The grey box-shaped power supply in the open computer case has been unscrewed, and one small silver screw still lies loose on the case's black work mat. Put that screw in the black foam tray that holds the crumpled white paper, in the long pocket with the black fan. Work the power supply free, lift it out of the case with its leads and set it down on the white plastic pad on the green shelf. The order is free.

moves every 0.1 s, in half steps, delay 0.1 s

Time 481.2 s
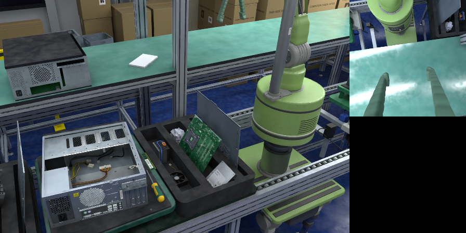C532 R583636730500600500410500456140e636546650

hold
R500506500
R500520500e500518500
R500536500e500536500
R500546500e500544500
R500542500e500542500
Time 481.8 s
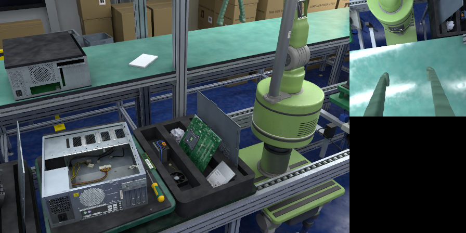C532 R583643730500600500410500456140e636552650

R500534500e500540500
Re500526500
R500504500
hold
hold
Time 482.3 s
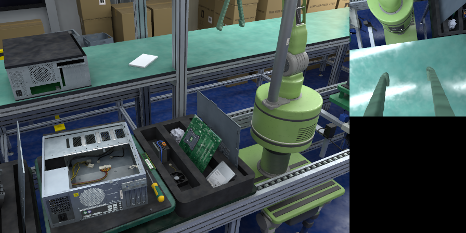C532 R583647730500600500410500456140e636558650

hold
R495506488498500501460
R488512474498500501460
R478520451495498503460
R469526430492498506500
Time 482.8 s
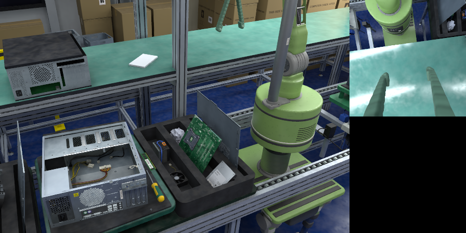C532 R581650724499600498411498455135e637557647

R463530414490498508460
R461530407487498509460
R457528404487498509460
R458526402487498509460
R458524400488498507460
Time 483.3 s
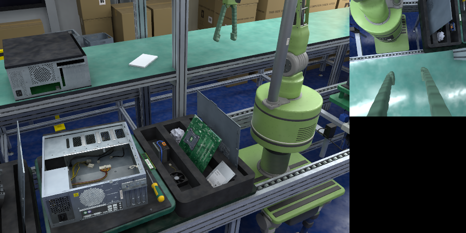C532 R570658699493599489412488454091e641556639

R458522402488496507460
R456520401487496509460
R455518403485498509460
R453516403485498509460
R451514402485498509500
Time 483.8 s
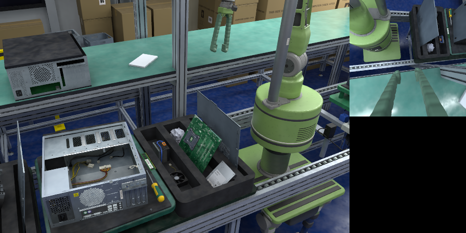C532 R558663672487597479414478454046e644556635

R452512400488498507500
R451512402488496507500
R449512404486496507500
R449512404484498506500
R450510402486498507500
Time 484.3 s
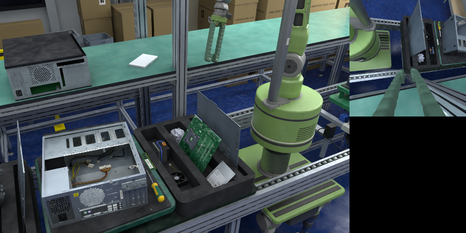C532 R546667645484593468416470454024e642556635

R450510402486498505500
R449510404486498505500
R449512406487498503500
R449512404487498503500
R449514404487498503500
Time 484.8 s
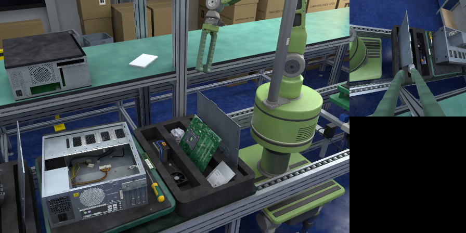C532 R533670619483590459418464456024e633557635

R449514404487498503500
R449516404487498501500
R449520404488498499500
R449522406488500499500
R450524406488500499500
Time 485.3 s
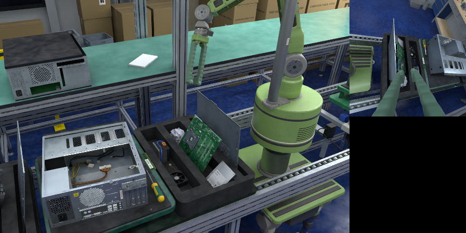C532 R520675593486586451418462457024e618560632

R450526406488498499500
R449530406488498499500
R448532408490498497500
R450534408490498497500
R449538410490498497500
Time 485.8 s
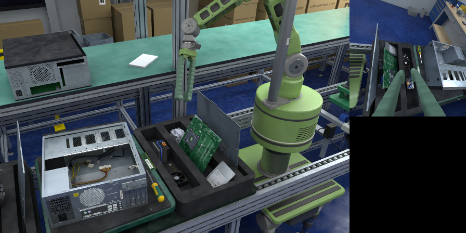C532 R507683567490582444417462458024e599568625

R449542412490498497500
R448542414490498497500
R448544414491498496500
R446546415491498496500
R446548415490498497500
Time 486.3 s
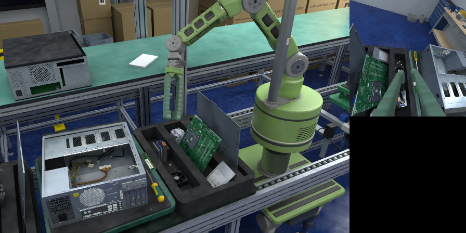C532 R494695543497579439417464458024e579584615

R448550416489498495500
R447552418489498495500
R445554419491498496500
R450550425490498497500
R458546433490498497500
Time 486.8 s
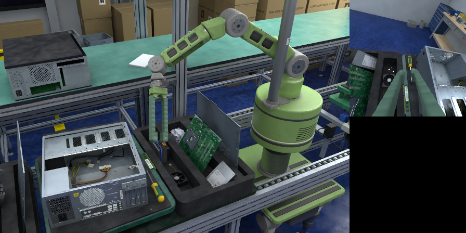C532 R481709521504574433416466458024e562608604

R467534454492500498500
R479522472
R491508487498500501500
hold
hold
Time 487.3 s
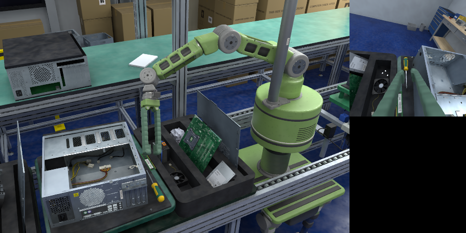C532 R477714514506572431416467458024e557620600

hold
R498500499
hold
hold
hold
R501508496499500498500
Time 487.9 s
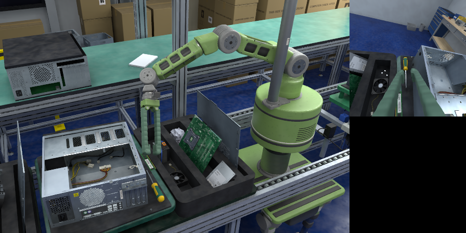C532 R476714514505572431416466458024e557619600

R501520490499502498500
R499540479497504495500
R500552469498504491500
R497560466498504491500
R497556466496504491500
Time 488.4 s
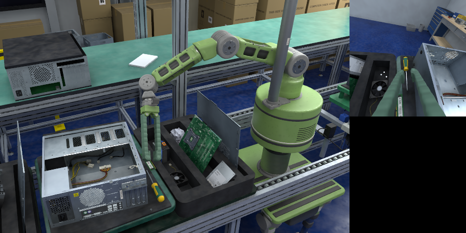C532 R476723509508571430413470460024e554631597

R500542475
R500528485499502498500
R500510492498502499500
hold
hold
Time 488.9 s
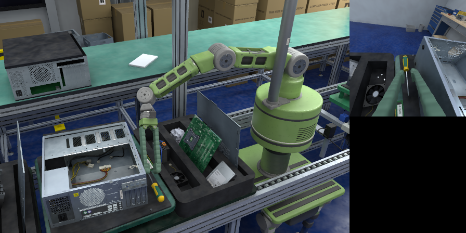C532 R476731504509569429411473462024e553639595

R499500502
hold
hold
hold
R499508498499500496490
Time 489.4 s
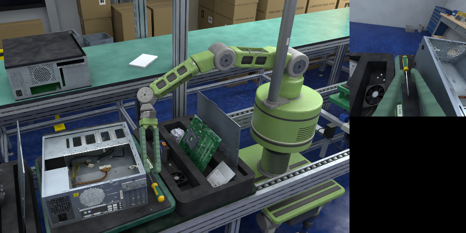C532 R476731504509569429411473463024e553638595

R499516498500498494500
R499528498498498493500
R501530496498498493500
R501530498497500495500
R499526498
